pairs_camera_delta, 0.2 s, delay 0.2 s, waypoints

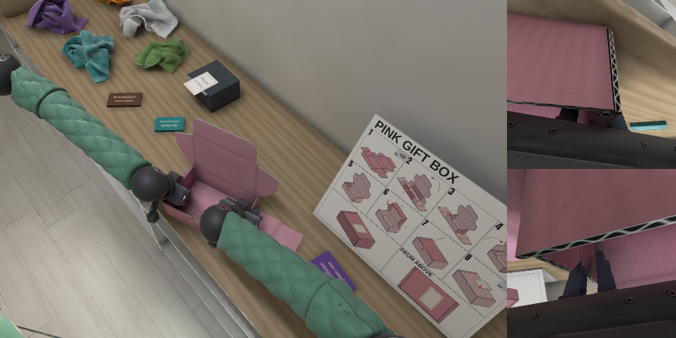R -3 117 1130, 37 -4 93, -84 -45 32, 14. L -209 64 1195, 22 13 97, -83 -49 26, 26. Base. Camera 1037, 0 -58 -82

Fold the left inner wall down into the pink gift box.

R: position x=-2 y=+0 z=-1 rotation rx=+0.2 ry=+0.2 rz=+0.1 | L: position x=-1 y=-2 z=-1 rotation rx=+1.2 ry=+0.4 rz=-0.8 | base forward=+0 left=+0 turn_left=+0.1
